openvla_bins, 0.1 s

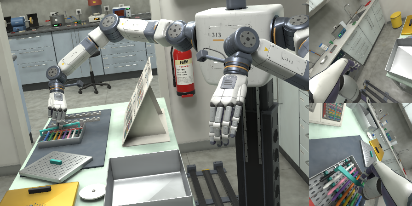R -399 95 1729, -13 97 21, 35 24 -90, 0, tips 15 36 124, 16 58 126, 7 44 67, -10 40 60, -20 39 55. L 172 68 1006, 11 95 30, 51 -31 80, 96, tips 15 12 123, 21 -106 124, 4 -106 125, -13 -107 122, -28 -104 102. Base. Camera 631, -11 -95 -30

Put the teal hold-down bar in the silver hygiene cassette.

130 131 130 124 133 125 1 128 128 128 128 128 128 128 128 128 128 128 128 128 128 128 128 128 128 128 128 128 255 128 128 128 128 128 128 128 128 128 128 128 128 128 128 128 128 128 128
